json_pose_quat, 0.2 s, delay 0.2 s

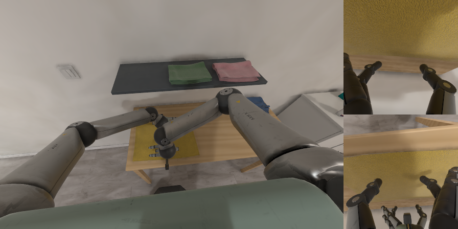R 396 -5 63, 34 2 -94, 0 100 2, 84, tips 0 -52 145, 23 100 131, 0 50 147, -23 102 129. L 604 7 63, 56 -2 -83, 2 100 -1, 84, tips 0 52 145, 23 -103 129, 0 -50 147, -23 -103 129. Base. Head -6 52. Camera 130 -8 766, 61 -6 -79, -10 -99 0
{"right": {"position": [0.396, -0.005, 0.063], "rotation": [0.175, 0.002, 0.985, 0.008], "gripper": 0.084, "thumb": [0.000, -0.052, 0.145], "index": [0.023, 0.100, 0.131], "middle": [0.000, 0.050, 0.147], "ring": [-0.023, 0.102, 0.129]}, "left": {"position": [0.604, 0.007, 0.063], "rotation": [0.290, 0.008, 0.957, -0.008], "gripper": 0.084, "thumb": [0.000, 0.052, 0.145], "index": [0.023, -0.103, 0.129], "middle": [0.000, -0.050, 0.147], "ring": [-0.023, -0.103, 0.129]}, "base": [0.000, 0.000, 0.000], "head": [-0.105, 0.908]}

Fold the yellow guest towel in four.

{"right": {"position": [0.396, -0.005, 0.060], "rotation": [0.175, 0.003, 0.985, 0.008], "index": [0.023, 0.103, 0.128], "ring": [-0.023, 0.102, 0.130]}, "left": {"position": [0.605, 0.008, 0.061], "rotation": [0.286, 0.005, 0.958, -0.006], "thumb": [0.000, 0.052, 0.144], "index": [0.023, -0.102, 0.129], "middle": [0.000, -0.049, 0.146]}, "head": [-0.103, 0.906]}
